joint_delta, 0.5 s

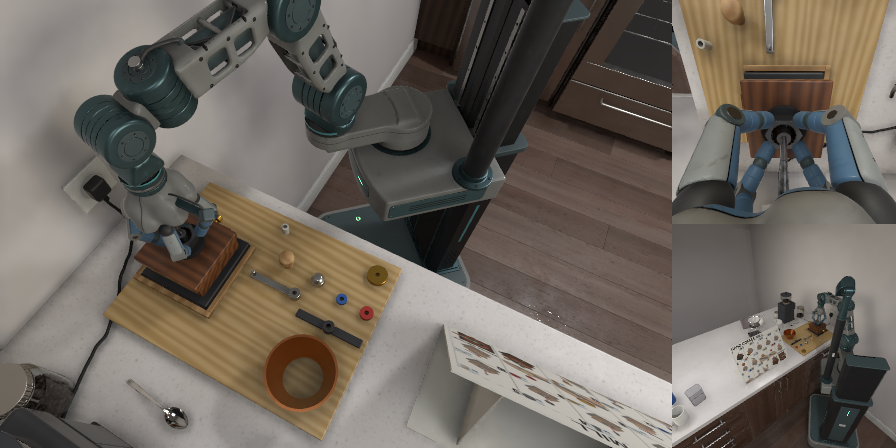R joints -1 -34 16 88 -1 75 31, 549 232 1035, 0 0 -100, 100 7 0, 41, tips 0 -30 157, 30 0 157, 0 30 157, -30 0 157. Torso joints 581. Base. Camera 377 648 1699, -13 -49 -87, -97 24 1

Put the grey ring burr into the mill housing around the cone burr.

R500500500500501500500513t500493500i508500500m500508500r492500500 B500500500
